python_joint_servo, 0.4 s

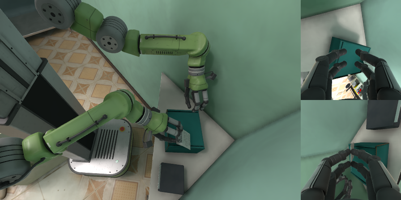R joints -35 -36 31 105 119 74 28, 466 -104 187, 79 -15 -59, -59 3 -80, 0, tips 19 -6 147, 18 7 146, -18 6 146, -18 -7 147. L joints -4 -10 59 46 61 -99 143, 557 38 166, 18 -52 -83, 28 -79 55, 20, tips 18 18 147, 18 -18 147, -18 -18 147, -18 18 147. Torso joints 753. Base. Camera 352 -270 701, 1 52 -85, 100 5 4
right.servo_j([-0.615, -0.633, 0.534, 1.831, 2.073, 1.284, 0.483])
right.gripper.move(0.000)
right.move_thumb(0.019, -0.006, 0.147)
right.move_index(0.018, 0.007, 0.146)
right.move_middle(-0.018, 0.006, 0.146)
right.move_ring(-0.018, -0.007, 0.147)
left.servo_j([-0.068, -0.167, 1.029, 0.810, 1.065, -1.726, 2.495])
left.gripper.move(0.020)
left.move_thumb(0.018, 0.018, 0.147)
left.move_index(0.018, -0.018, 0.147)
left.move_middle(-0.018, -0.018, 0.147)
left.move_ring(-0.018, 0.018, 0.147)
torso.move(0.753)
base.move(0.000, 0.000, 0.000)

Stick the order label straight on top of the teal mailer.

right.servo_j([-0.708, -0.435, 0.547, 1.652, 2.015, 1.372, 0.463])
right.move_thumb(0.019, -0.003, 0.145)
right.move_index(0.018, 0.004, 0.145)
right.move_middle(-0.018, 0.002, 0.145)
right.move_ring(-0.018, -0.002, 0.145)
left.servo_j([-0.068, -0.170, 1.031, 0.812, 1.066, -1.727, 2.495])
left.gripper.move(0.021)
left.move_thumb(0.019, 0.019, 0.147)
left.move_ring(-0.018, 0.018, 0.146)
